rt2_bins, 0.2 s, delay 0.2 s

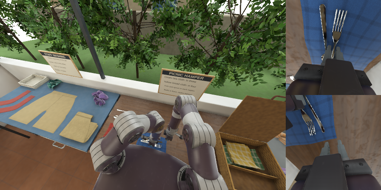R 352 -118 69, 0 -1 -100, 100 -3 0, 28. L 282 19 25, 0 12 -99, -100 4 0, 16. Base. Head 15 48. Camera 19 20 962, 64 17 -74, 26 -97 0

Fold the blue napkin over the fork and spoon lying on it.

0 128 128 128 128 128 128 178 127 128 142 128 128 128 211 128 128 128 128 128
